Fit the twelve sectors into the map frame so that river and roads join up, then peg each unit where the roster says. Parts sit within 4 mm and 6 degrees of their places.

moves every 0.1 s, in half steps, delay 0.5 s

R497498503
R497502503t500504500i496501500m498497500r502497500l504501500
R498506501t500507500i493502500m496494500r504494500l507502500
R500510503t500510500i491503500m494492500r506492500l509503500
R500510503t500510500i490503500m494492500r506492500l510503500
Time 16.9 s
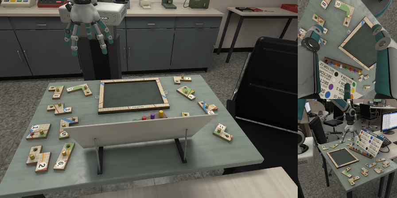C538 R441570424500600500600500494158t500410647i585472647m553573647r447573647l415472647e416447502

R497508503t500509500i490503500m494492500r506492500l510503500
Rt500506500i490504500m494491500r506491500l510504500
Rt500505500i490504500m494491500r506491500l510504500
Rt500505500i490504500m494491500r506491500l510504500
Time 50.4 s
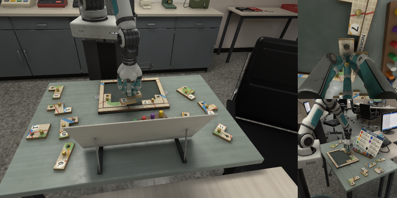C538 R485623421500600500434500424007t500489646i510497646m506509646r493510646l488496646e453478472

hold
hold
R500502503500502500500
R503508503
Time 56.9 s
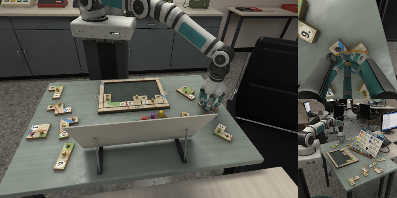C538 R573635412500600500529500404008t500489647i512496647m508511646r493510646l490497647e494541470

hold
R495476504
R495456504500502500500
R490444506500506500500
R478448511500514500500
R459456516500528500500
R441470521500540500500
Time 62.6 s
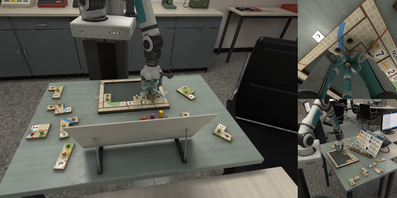C538 R505633437501600499401501488012t500488646i513496647m509512647r491512647l487497647e467484476

R518468503500494500500r501499501
R538484505500488500500
R556494508501484502500
R577498511501476502500
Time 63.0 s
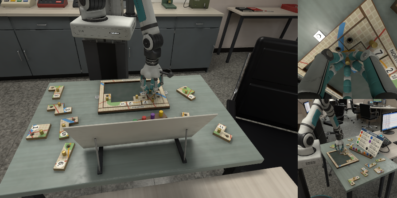C538 R505629436501600499401501488029t500479646i520494646m514519646r486519646l479494645e465480478

R591498512500472500500
R603498513500468500500
R608498513502466499500
R603498513502468499500
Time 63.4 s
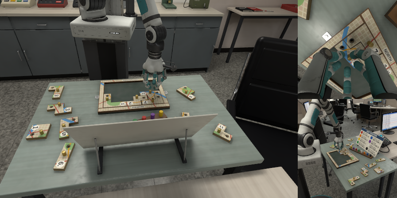C538 R511624437501600499402501482031t500477647i522493647m514519647r486519647l478493647e467480480

R588498512500474500500
R567504509500480500500
R549512506500484497500
R529518504500490497500
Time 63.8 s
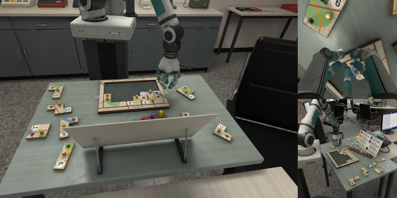C538 R532624439500600500408500462031t500477647i522493647m514519647r487519647l478493647e477488482

R514518504499494498500
R505510503
hold
hold
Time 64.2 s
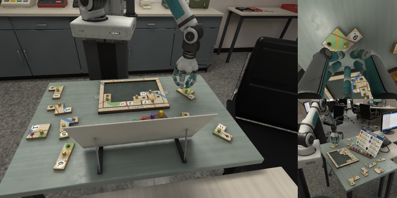C538 R549625441499600500416500445031t500477647i522493647m514519647r487519647l478493647e485496483

hold
R496514501t500504500i497501500m498497500r502497500l503501500
R497528503t500506500i495501500m497496500r503496500l505501500
R498532501m497495500r503496500
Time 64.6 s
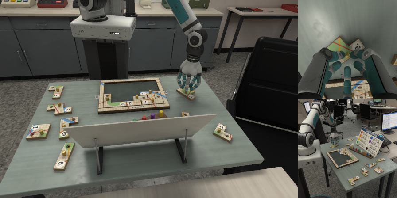C538 R553628442500600500419500442031t500477647i522493647m514519647r487519647l478493647e487498482

R498524501t500506500i495501500m497495500r503495500l505502500
R498512501t500506500i495502500m497495500r503495500l505502500
R497504503t500506500i495502500m496495500r503495500l505502500
Rt500506500i494502500m496495500r504495500l505502500
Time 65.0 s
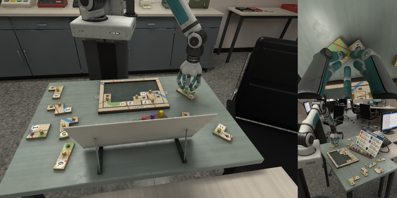C538 R552631442500600500418500442026t500480647i520494647m513517647r488517647l480493647e488500482

Rt500501499i494502499m496495499r504495499l505502499
Ri494502500m499499499r501499499l506502500
Rt500504498i497501498m497497498r503496498l503501499
Rt500510495i490503493m493490493r507490493l510503494
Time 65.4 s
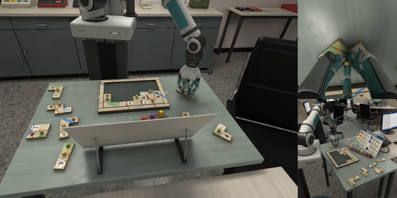C538 R553635442500600500418500442013t500487647i514495647m509512647r491512647l485495647e489502481

Rt500515492i482506487m488484488r512483488l517506487
Rt500518490i478507484m486480484r515480484l522507484
Ri479507485m486481485l521507485
R498494501i479506486
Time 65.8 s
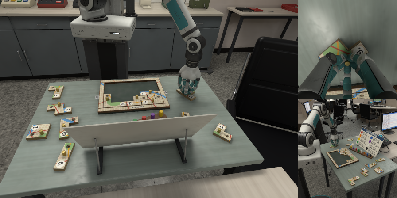C538 R553635442500600500418500442011t500487647i512496648m508511648r492511648l488496648e489502481

R498478501
R498458501t500516490
R495448504500494500500
R491448505500484500500
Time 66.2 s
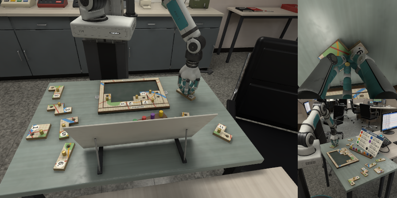C538 R553635442500600500418500442007t500490647i511497646m507509647r493510647l489497647e489502481

R482458507501472502500
R475470508501460502500
R469484510500450500500
R468492511500444500500
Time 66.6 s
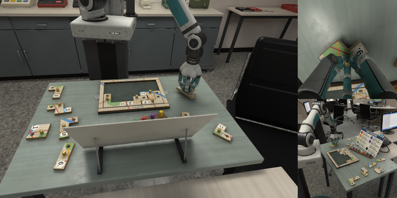C538 R552628442500600500419500441007t500490647i510497646m507509647r493510647l489497647e487498482

R465496514500440500500
R466498513500440500500
R465498514500440500500
R465498511500440500500m485482485
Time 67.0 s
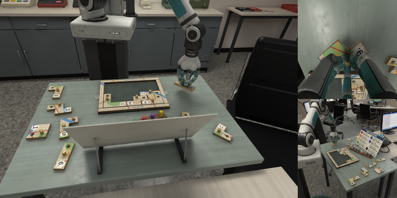C538 R548622443500600500439500421007t500490647i510497646m507509647r493510647l489497647e483492484

R465498511500442500500
R465496511500442500500
R465498514501440502500
R465498514501440502500
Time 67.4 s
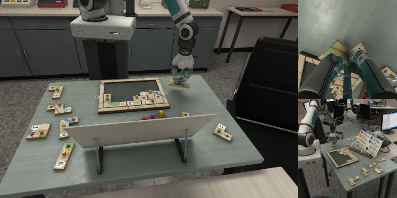C538 R541622446500600500479500402007t500490647i510497646m507509647r493510647l489497647e479487485

R466498513500440500500
R466496513500440500500
R465496514500440500500
R463498513500440500500
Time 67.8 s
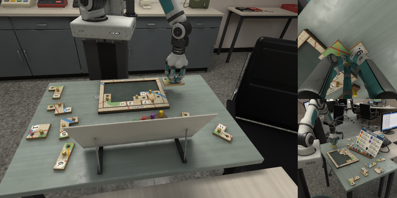C538 R534622448500600500523500403007t500490647i510497646m507509647r493510647l489497647e476484486

R465498511500442500500
R465498511500442500500
R466498513500440500500
R465498514500440500500
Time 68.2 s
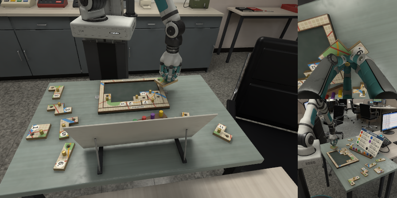C538 R527622451500600500563500422007t500490647i510497646m507509647r493510647l489497647e473480487

R465498514500440500500
R466498513500442500500
R469506510500450500500
R475514508500460500500
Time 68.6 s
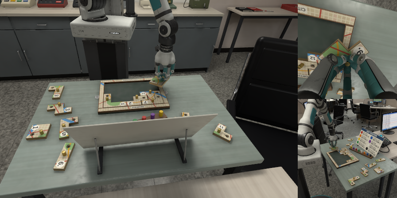C538 R519622453500600500590500456007t500490647i510497646m507509647r493510647l489497647e469477488

R484526506498472501500
R493530504498484501500
R495520504
hold
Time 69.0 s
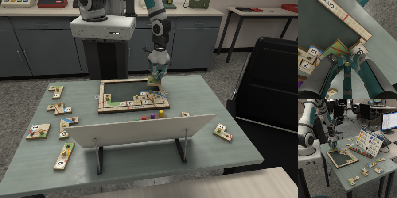C538 R513623455501600500600500497007t500490647i510497646m507509647r493510647l489497647e467475489

hold
R498498501
R498500501
R495502504499502498500
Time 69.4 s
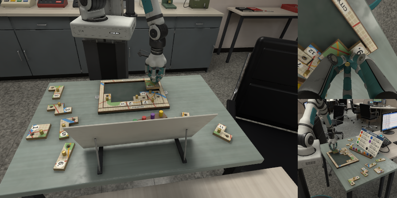C538 R511628456500600500599500511007t500490647i510497646m507509647r493510647l489497647e469478487

R493504504497504497500
Ri480506486m484483485r514480484
R497502503
R498506501
R498512501
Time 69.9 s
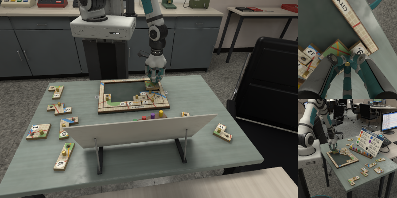C538 R510629456500600500599500510007t500490647i510497646m507509647r493510647l489497647e469478487

R498514501
R498512501
R500506500
R502502499
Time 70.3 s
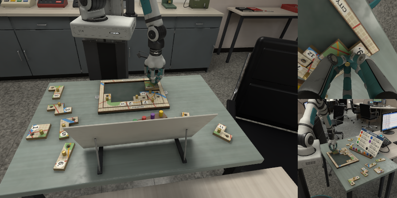C538 R510630456501600499600499509007t500490647i510497646m507510647r493510647l489497647e469478487

hold
hold
R498498501
hold
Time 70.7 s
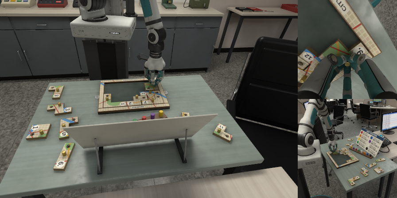C538 R510633456501600499600499509007t500490647i510497646m507510647r493510647l489497647e471480486

R498500501t500512493i485505490m488486489r511484488l516505489
Rt500504498i495502497m496495497r504494497l506502497
R498502501t500499500i501500500m500501500r500501500l499500500
hold
R498500501m500501500r500501500
R498498501t500500499i500500499r499501499l499500499
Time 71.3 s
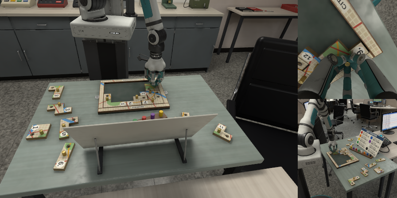C538 R510633456501600499600499509007t500490647i510497646m507510647r493510647l489497647e471480485

Rt500497499i502499499m502502499r498502499l497499499
R498494501t500493499i507498499m504505499r496505499l494498499
R498488501t500489499i510496500m506508499r495507499l491497500
R498470501t500492500i508497501m505506500r496506500
R496454501l496498501
R489456499m501501500
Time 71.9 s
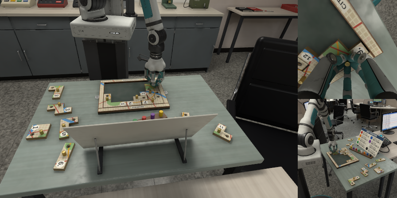C538 R510633456501600499600499509013t500487647i513496646m508512647r491512647l486496646e471481485

R479470494
R460484484
R441494477
R420498468
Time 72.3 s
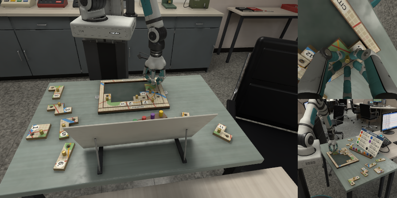C538 R510628456501600499600499509030t500477646i521493647m513518647r486518647l478493646e468477488

R404498461
R392498455
R385500453501500502500
R381500452
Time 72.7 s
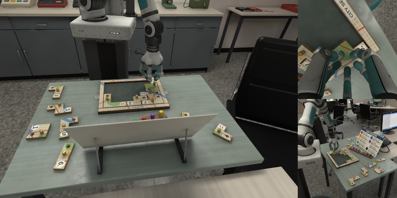C538 R502624453501600499600499509031t500477647i522493647m514518646r486519647l478493647e462473487

R381500452
R381498452
R381498452
R381498452
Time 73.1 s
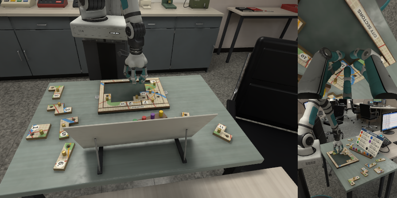C538 R480624443501600500600499509031t500477647i522493647m514518646r486519647l478493647e451471482

R381498452
R381500452
R381500452500498503500
R379498450
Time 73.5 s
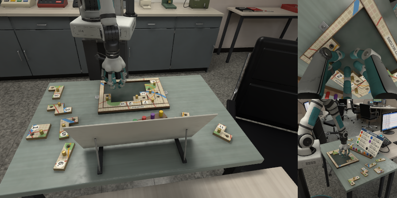C538 R455624432502600500600498509031t500477647i522493647m514518646r486519647l478493647e439471476

R382498450
R393500457
R407500461
R427506470
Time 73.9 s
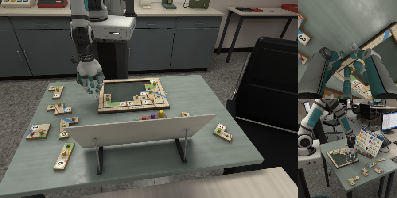C538 R427624420501600500600499509031t500477647i522493647m514518646r486519647l478493647e426472471

R446514480
R467518489
R484518493
R493510498
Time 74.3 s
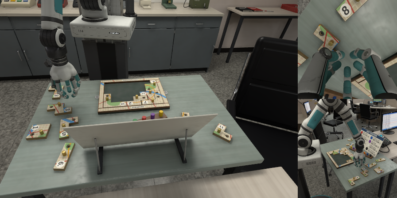C538 R407624412501600500600499509031t500477647i522493647m514518646r486519647l478493647e414476467

hold
hold
hold
R500514500t500502500i498501500m499499500r501498500l502501500
